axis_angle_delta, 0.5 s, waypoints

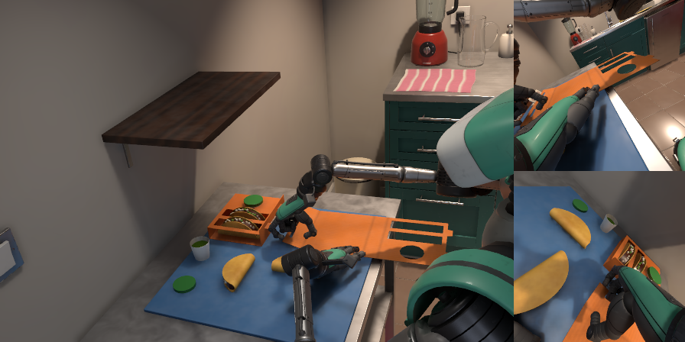R 632 -90 28, -11 -6 -99, 88 45 -13, 33, tips 16 16 107, 15 84 109, 6 44 75, -10 40 66, -22 39 60. L 450 -55 -15, -18 -25 -95, -33 93 -18, 30, tips 56 -104 74, 27 -143 97, 5 -153 102, -17 -146 97, -40 -122 85. Base. Camera -112 759 827, 63 -63 -46, -74 -66 -12

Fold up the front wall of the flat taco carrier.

right position: -0.2 -0.2 -0.2; rotation: -0.31 0.93 0.17 0.6; gripper: 1.7; thumb: 0.0 -0.1 0.1; index: 0.3 -1.6 -0.5; middle: 0.0 0.0 0.1; ring: 0.1 0.0 0.0; little: 0.0 0.0 0.0
left position: -0.1 0.3 -0.8; rotation: 0.75 0.63 0.21 3.2; gripper: 2.9; thumb: 0.0 0.0 0.0; index: 0.0 0.0 0.0; middle: -0.1 0.3 0.3; ring: -0.7 1.3 1.2; little: 0.0 0.0 0.0
base: 0.0 0.0 0.0
